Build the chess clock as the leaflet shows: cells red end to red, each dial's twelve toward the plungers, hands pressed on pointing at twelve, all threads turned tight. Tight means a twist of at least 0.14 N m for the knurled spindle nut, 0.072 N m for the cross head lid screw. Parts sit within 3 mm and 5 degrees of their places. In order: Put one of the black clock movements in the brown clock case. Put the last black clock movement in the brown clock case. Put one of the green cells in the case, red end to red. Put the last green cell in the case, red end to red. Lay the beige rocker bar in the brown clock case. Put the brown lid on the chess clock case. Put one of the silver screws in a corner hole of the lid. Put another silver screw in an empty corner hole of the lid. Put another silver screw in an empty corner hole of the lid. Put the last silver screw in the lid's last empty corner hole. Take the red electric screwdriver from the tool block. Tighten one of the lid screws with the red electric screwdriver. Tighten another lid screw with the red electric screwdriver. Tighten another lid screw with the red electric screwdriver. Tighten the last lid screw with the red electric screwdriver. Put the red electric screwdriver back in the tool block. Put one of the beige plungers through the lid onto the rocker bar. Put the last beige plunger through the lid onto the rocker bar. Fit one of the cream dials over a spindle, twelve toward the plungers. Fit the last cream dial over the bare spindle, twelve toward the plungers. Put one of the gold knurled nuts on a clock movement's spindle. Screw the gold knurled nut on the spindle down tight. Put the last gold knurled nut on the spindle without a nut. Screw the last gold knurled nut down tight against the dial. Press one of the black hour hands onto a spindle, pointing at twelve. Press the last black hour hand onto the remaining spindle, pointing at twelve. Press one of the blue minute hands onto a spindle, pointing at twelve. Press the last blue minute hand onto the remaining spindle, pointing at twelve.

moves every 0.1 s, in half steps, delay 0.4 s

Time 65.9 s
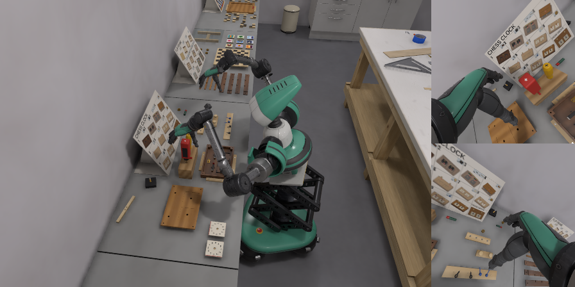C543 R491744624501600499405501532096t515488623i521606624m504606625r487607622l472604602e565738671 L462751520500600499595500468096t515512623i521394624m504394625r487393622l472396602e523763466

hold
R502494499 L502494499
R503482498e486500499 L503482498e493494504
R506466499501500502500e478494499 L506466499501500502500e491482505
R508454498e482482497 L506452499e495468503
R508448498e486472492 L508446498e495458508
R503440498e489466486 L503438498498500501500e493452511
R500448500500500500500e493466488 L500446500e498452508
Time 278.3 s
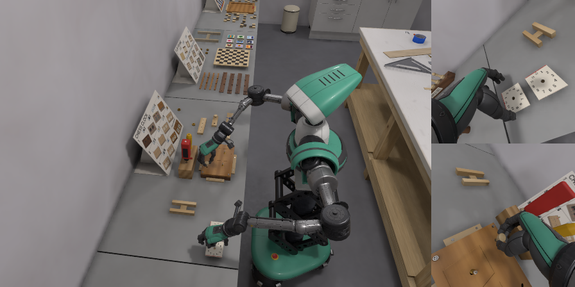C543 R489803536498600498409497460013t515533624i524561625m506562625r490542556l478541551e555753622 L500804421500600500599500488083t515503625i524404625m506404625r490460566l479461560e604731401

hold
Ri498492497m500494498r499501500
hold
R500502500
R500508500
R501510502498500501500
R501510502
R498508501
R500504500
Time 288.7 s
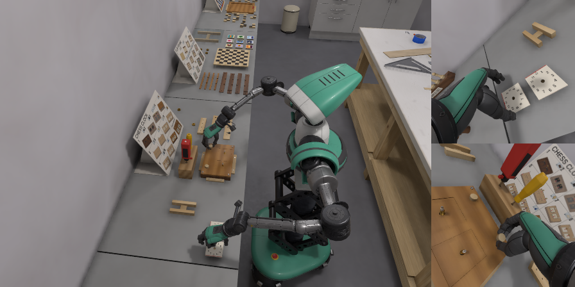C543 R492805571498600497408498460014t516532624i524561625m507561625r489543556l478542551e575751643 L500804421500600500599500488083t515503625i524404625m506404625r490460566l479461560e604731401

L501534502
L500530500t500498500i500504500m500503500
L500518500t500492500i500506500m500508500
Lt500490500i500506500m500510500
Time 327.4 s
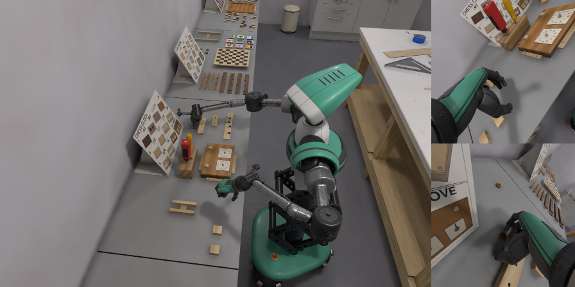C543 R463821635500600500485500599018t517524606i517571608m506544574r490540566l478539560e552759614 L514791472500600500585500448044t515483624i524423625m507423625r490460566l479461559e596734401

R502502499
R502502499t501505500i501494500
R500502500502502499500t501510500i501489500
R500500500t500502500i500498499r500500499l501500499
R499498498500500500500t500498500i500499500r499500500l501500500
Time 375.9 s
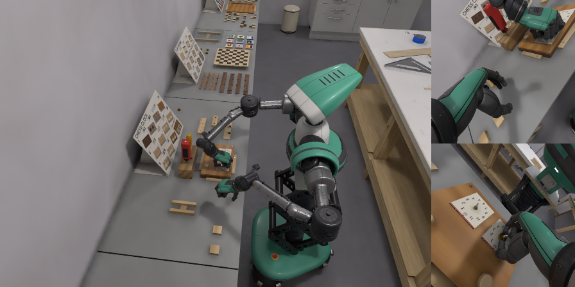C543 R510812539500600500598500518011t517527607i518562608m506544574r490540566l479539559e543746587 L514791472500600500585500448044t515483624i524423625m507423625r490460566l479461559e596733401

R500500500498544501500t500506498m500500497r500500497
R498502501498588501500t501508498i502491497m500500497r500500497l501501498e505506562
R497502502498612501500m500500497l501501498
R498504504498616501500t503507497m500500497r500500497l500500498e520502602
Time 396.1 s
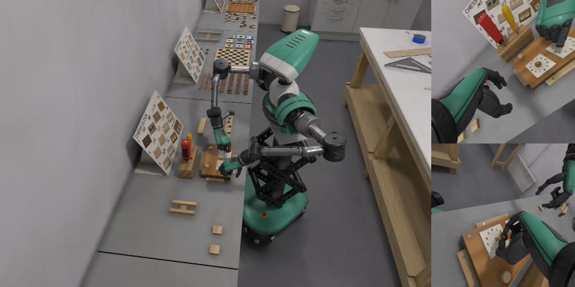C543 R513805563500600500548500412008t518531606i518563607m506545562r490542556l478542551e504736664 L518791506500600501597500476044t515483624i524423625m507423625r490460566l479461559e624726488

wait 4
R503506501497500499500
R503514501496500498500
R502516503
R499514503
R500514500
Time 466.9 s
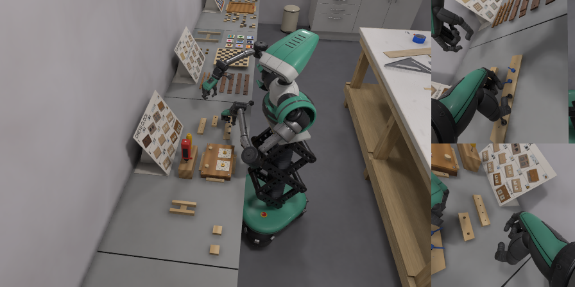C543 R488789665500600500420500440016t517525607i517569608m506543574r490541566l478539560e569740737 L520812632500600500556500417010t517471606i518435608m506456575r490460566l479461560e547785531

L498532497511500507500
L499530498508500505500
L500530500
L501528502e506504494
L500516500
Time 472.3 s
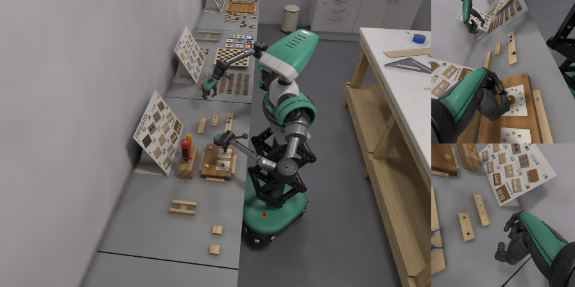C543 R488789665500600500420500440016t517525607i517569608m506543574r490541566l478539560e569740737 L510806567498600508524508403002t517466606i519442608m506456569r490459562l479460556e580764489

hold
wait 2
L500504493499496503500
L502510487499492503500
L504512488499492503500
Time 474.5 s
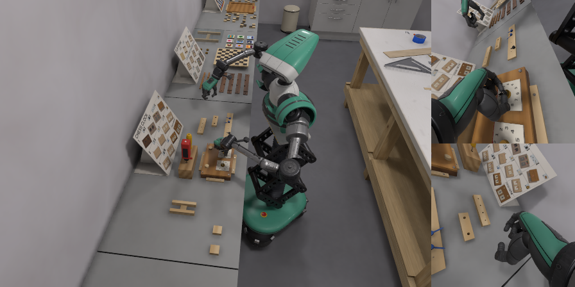C543 R488789665500600500420500440016t517525607i517569608m506543574r490541566l478539560e569740737 L510811565496600507528508404002t518466606i519442608m506456569r490459561l479460555e583764488

Lt499497499i500504499m500500503r500500503l500501503
L500500500500502500500t499496499m500500501r500500501l500500501
Lm500500498r500499498l501499498e498490497
L500498500500498500500m500500498r500500498
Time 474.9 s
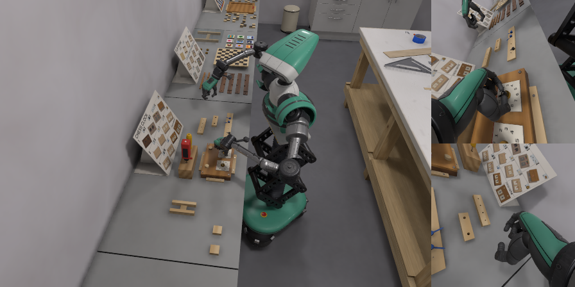C543 R488789665500600500420500440016t517525607i517569608m506543574r490541566l478539560e569740737 L511811565498600508528508404006t518469606i519440608m506456569r490459561l479460555e583764488

Lm500500498r500500498
L500500500l500500499
hold
hold
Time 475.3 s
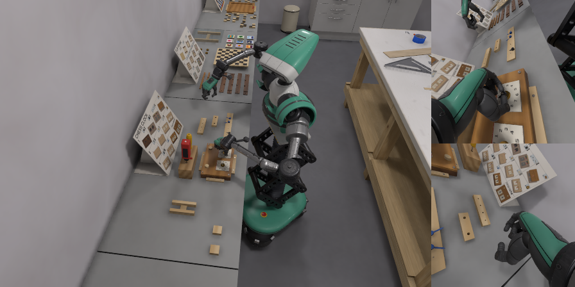C543 R488789665500600500420500440016t517525607i517569608m506543574r490541566l478539560e569740737 L511811565498600508527508404002t517467606i518442607m506457571r490459563l479460557e583763488

hold
hold
L500502500
Lt501494498i501505498
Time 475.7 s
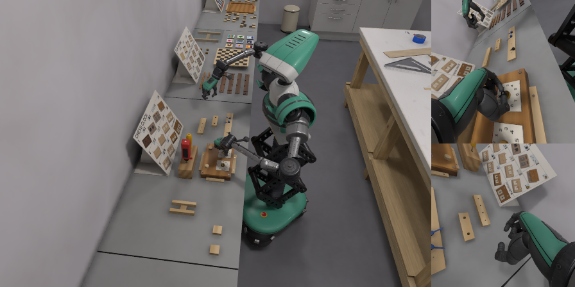C543 R488789665500600500420500440016t517525607i517569608m506543574r490541566l478539560e569740737 L511810565498600508528508404002t517466606i518442608m506457569r490459562l479460556e583763488

L500504500t502488494i502510494m500500499r500499499l500500499
Lt502482490i503515491m500500497r500499498l500499498
Lt503481489i504516490r500500497
Lt503480488i504517489m500500497r499500497l500499498
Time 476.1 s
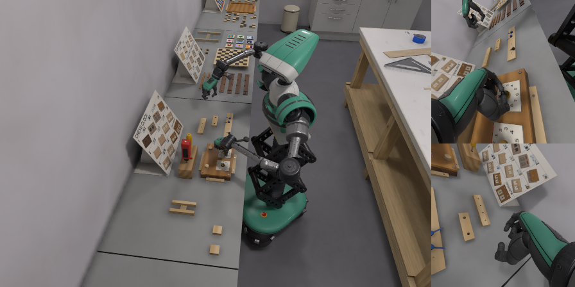C543 R488789665500600500420500440016t517525607i517569608m506543574r490541566l478539560e569740737 L511811565498600508528508404001t517466606i519443607m506457569r490459562l479460556e583763488

L500504500m500500497l500499498
Lr500499498l500499498
Lm500499498r500499498
hold
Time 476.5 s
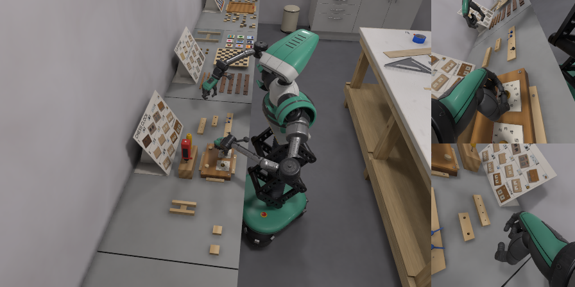C543 R488789665500600500420500440016t517525607i517569608m506543574r490541566l478539560e569740737 L510811565498600508528508404001t518466606i519443607m507457566r490459559l478459553e583763488

hold
hold
hold
hold
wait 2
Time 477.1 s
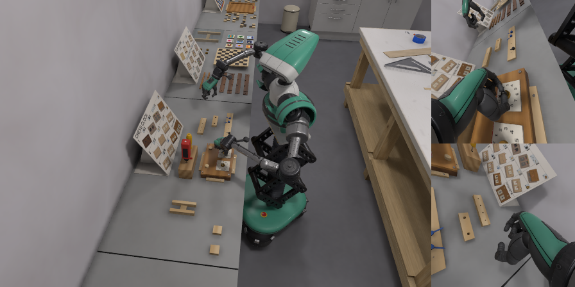C543 R488789665500600500420500440016t517525607i517569608m506543574r490541566l478539560e569740737 L510811565498600508528508404001t518466606i519443607m507455563r490458556l478458551e583763488

L501502502500512500500
L501502502500526500500
L500502500500532500500
L500502500500532500500
L500502500500532500500
L500502500500530500500
L500502500500518500500
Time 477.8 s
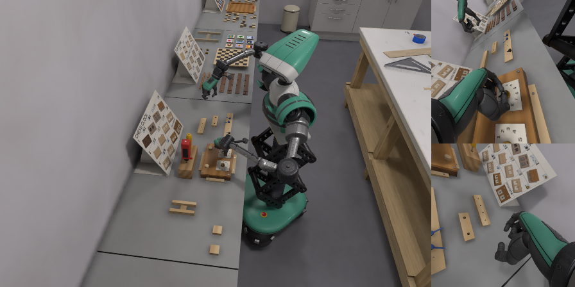C543 R488789665500600500420500440016t517525607i517569608m506543574r490541566l478539560e569740737 L511811565499600508512508401001t518466606i519443607m507455563r490458556l478458551e580764489

hold
hold
hold
hold
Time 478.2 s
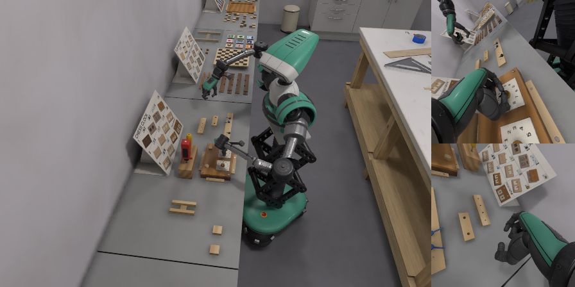C543 R488789665500600500420500440016t517525607i517569608m506543574r490541566l478539560e569740737 L511811565500600509496509400001t518466606i519443607m507455563r490458556l478458551e576766491

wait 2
Lt502480487i504517490r500499499l500500499
hold
L500506500
L500512500
L500514500
L500518500
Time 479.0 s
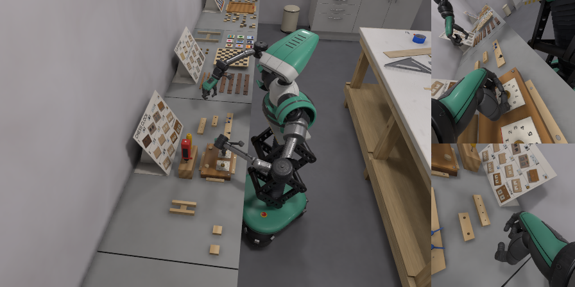C543 R488789665500600500420500440016t517525607i517569608m506543574r490541566l478539560e569740737 L511811565500600509496509400001t518466606i518443607m507455563r490457556l478458551e576766491

L500518500
L500518500
Lt502481489i504518489
hold
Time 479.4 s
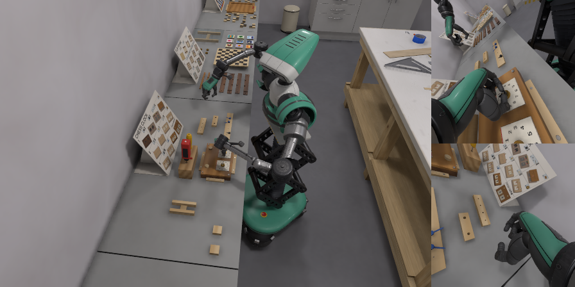C543 R488789665500600500420500440016t517525607i517569608m506543574r490541566l478539560e569740737 L511811565500600509496509400001t518465606i518443607m507455563r490457555l478458551e576766491

hold
L500510500
L500502500
L500498500
L501494502
hold
L500494500t501486493i503513492
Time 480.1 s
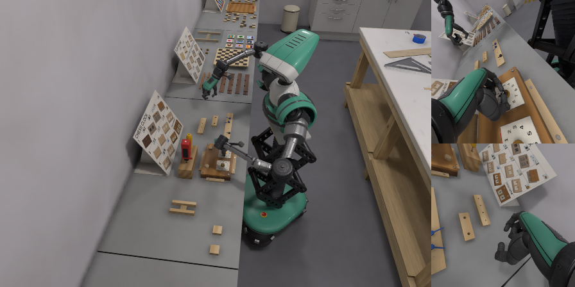C543 R488789665500600500420500440016t517525607i517569608m506543574r490541566l478539560e569740737 L511811565500600508496508400001t519465605i518442608m507455563r490457555l478458551e575767491

L500496500t500495497i501505497
L500498500t500500499i500499500
Lt500501499i500498500
L500496500t500502500i500498500
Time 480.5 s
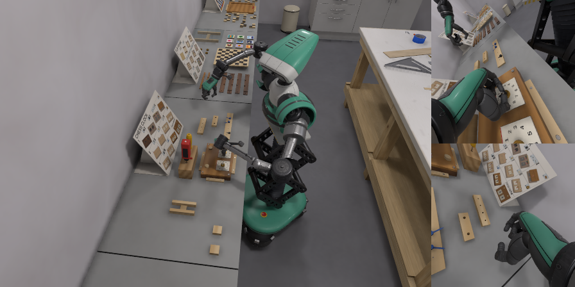C543 R488789665500600500420500440016t517525607i517569608m506543574r490541566l478539560e569740737 L511811565500600508496508400001t518465606i518443608m507455563r490457555l478458551e576766491

L501478506t500503500i500498500
L503460517t500506500i499494500m500500502r500501502l500501501
L508454551497502499500t499503500m500501506l501503503
L513458586494504499500m500501507r500501505l500501504
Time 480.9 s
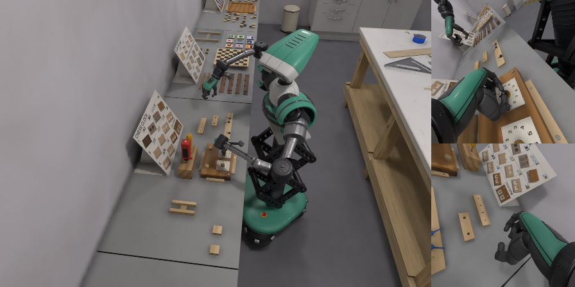C543 R488789665500600500420500440016t517525607i517569608m506543574r490541566l478539560e569740737 L511811565500600509496509400004t518467606i518441608m507455563r490457555l478458551e576766491

L518474613493506500500m500501507l501502504
L518488625493506500500m500500505r500501506l501501505e422516553
L521506630493506500500r500501505e421516562
Re500508500 L519518627494504501500r500501503l500499503e425518569
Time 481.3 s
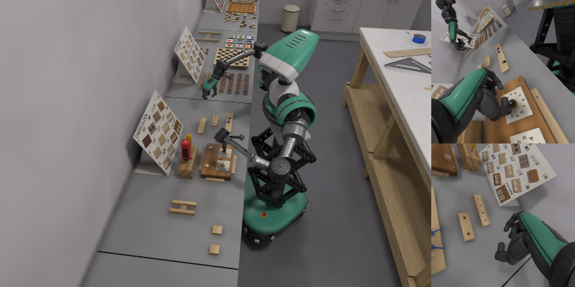C543 R488789665500600500420500440016t517525607i517569608m506543574r490541566l478539560e569740737 L512802575501600507494507400010t518471606i517435608m507457569r490458558l478460553e570766494

L518534613497504502500m500500501r500500502l500500502
L514544595497502502500
L509544565
L506538536
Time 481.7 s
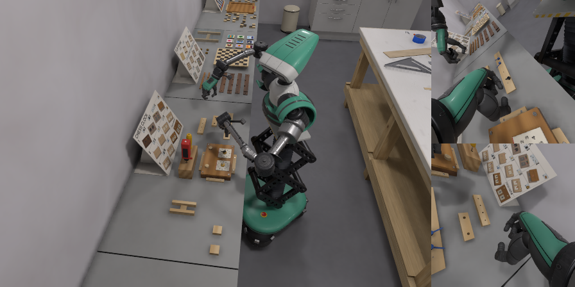C543 R488789665500600500420500440016t517525607i517569608m506543574r490541566l478539560e569740737 L517803604501600501490501401010t517471606i517435608m507457573r490460565l479461559e553770506

L504524514
hold
hold
hold
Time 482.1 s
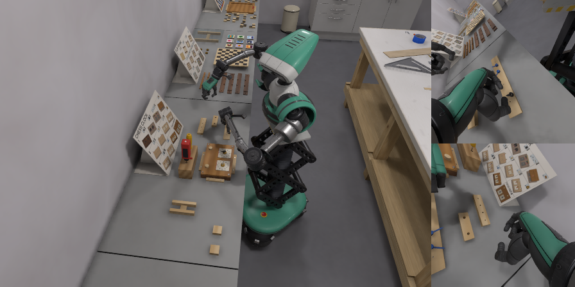C543 R488789665500600500420500440016t517525607i517569608m506543574r490541566l478539560e569741737 L519811616500600499489499401010t517471606i517435608m507457574r490460566l479461560e547775517

hold
R500500500 L499510498506500499500
L498522497512500497500
L498528497512500497500
L497528499509500499500
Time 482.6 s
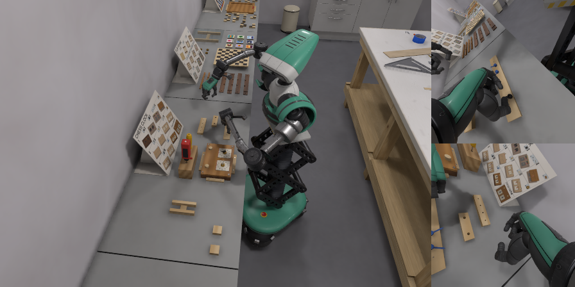C543 R488789665500600500420500440016t517525607i517569608m506543574r490541566l478539560e569741737 L519812616500600500489500401010t517471606i517435608m507457574r490460566l479461560e547775517

L500528500
L500526500
L500516500
L500506500
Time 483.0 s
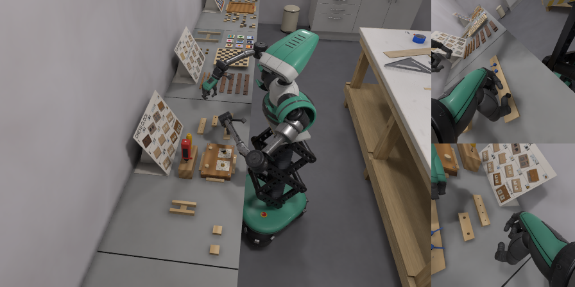C543 R488789665500600500420500440016t517525607i517569608m506543574r490541566l478539560e569741737 L518817616501600507489507401010t517471606i517435608m507457574r490460566l479461560e551779515

hold
hold
L500500500500502500500t500496501i501506500
hold
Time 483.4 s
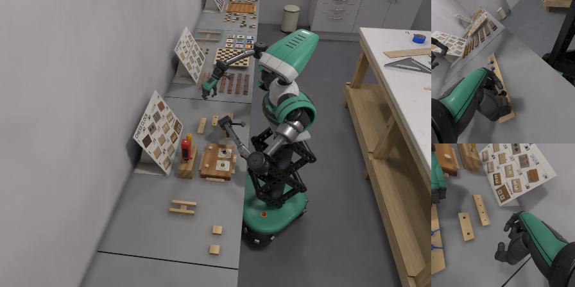C543 R488789665500600500420500440016t517525607i517569608m506543574r490541566l478539560e569741737 L518820616501600507489508401010t517471606i517435608m507457574r490460566l479461560e552780515

Li501506500
Lt500498500i500504499
L501502502500498500500t500498500
Lt500502500
L500500500t500501500m500500498r500500498l500499498
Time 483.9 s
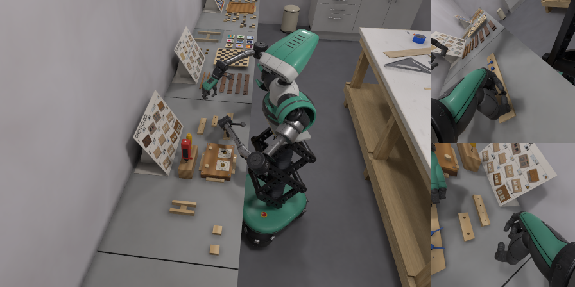C543 R488789665500600500420500440016t517525607i517569608m506543574r490541566l478539560e569741737 L518820616501600507488507401004t517467606i518440608m507457574r490460566l479461560e552780515

Lt501500500i501503499m500500497r500500497
Lt501499500m500500497l501500497
Lm500500497r500500498l501500498
hold
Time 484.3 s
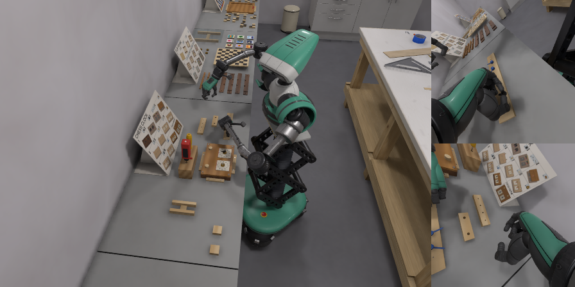C543 R488789665500600500420500440016t517525607i517569608m506543574r490541566l478539560e569741737 L518820617501600507489507401003t517467606i518442608m507457574r490460565l478461559e552780515

Li500503499
Lr500499499
hold
hold
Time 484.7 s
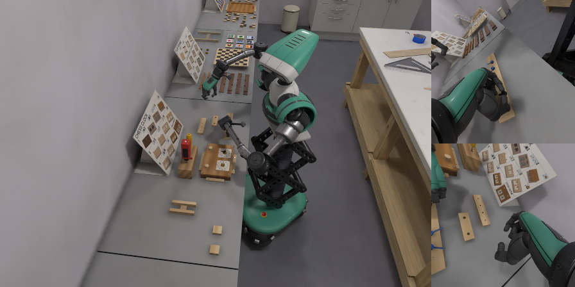C543 R488789665500600500420500440016t517525607i517569608m506543574r490541566l478539560e569741737 L518820616501600507489507401002t518467606i519442608m507457569r490460562l479460556e552780515

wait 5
L500498500
L500496500
L500492500
L500490500
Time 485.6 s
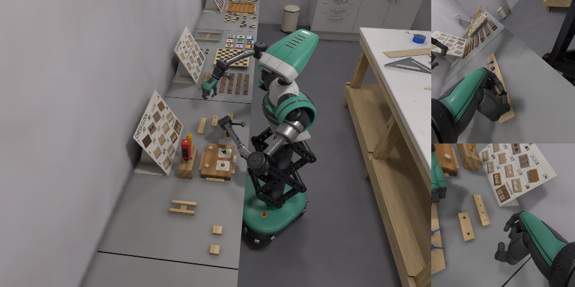C543 R488789665500600500420500440016t517525607i517569608m506543574r490541566l478539560e569741737 L518820616501600507489507401002t518467606i518443608m507457569r490459561l479460556e552780515

L500486500
L500482500
L502476499
L501472497
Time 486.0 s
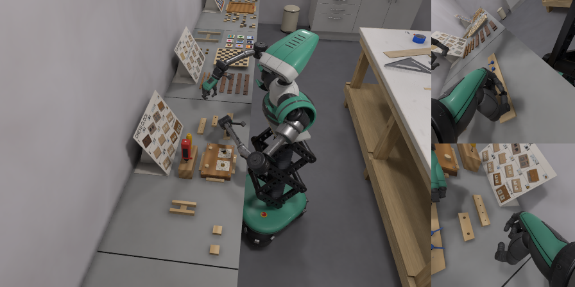C543 R488789665500600500420500440016t517525607i517569608m506543574r490541566l478539560e569741737 L518819616501600507489508401002t518467606i518443608m507457569r490459561l479460556e552780515

L498456478500498500500
L494442452502496499500
L489440417500490500500
L487448391500484500500e553458425
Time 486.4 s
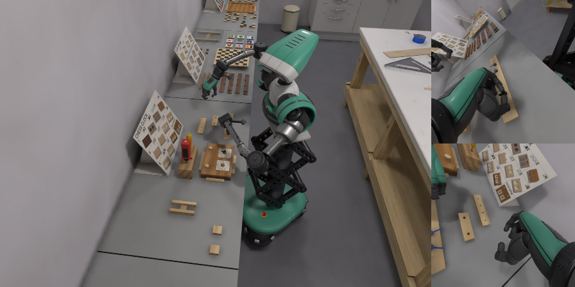C543 R488789665500600500420500440016t517525607i517569608m506543574r490541566l478539560e569741737 L518814616501600507489508401002t518467606i518443608m507457569r490459561l479460556e551778515

L487460375500480500500
L485472368500478500500
L484484367499478498500
L484492367499478498500
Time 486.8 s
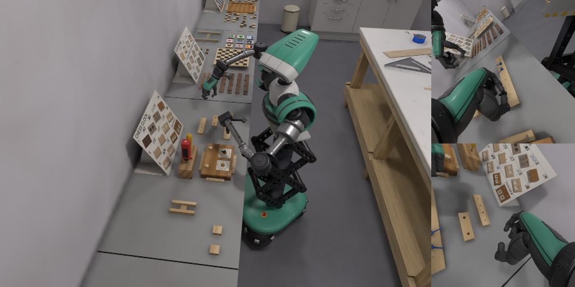C543 R488790665500600500420500440016t517525607i517569608m506543574r490541566l478539560e569741737 L516803601500600508496508400002t518467606i518443608m507457569r490459561l479460556e557772504

L481500366499480498500
L482508368500480500500
L484518378500484500500
L486524393499490498500e543474486
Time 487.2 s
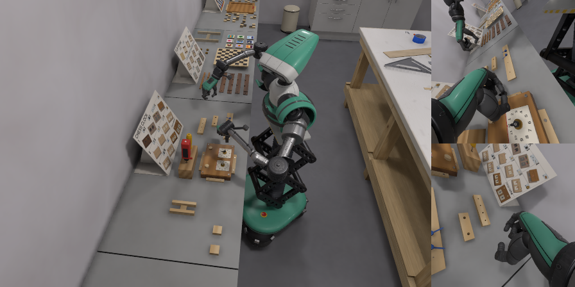C543 R488789665500600500420500440016t517525607i517569608m506543574r490541566l478539560e569741737 L512799570499600508514508401002t518467606i518443608m507457569r490459561l479460556e575764490

L490526422499496498500
L491522451t499499499l500500499
L495516477
hold
